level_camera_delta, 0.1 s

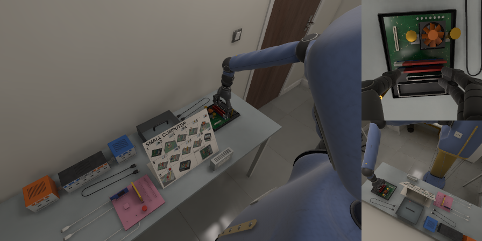R 272 1000 1030, -2 100 1, -49 -2 87, 93, tips 0 -62 176, 15 56 175, -15 53 178. Base. Camera 1065, -2 74 67, 100 3 0

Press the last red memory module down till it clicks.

R501519498498500498485t500505501i500501503m500504500 B500500500
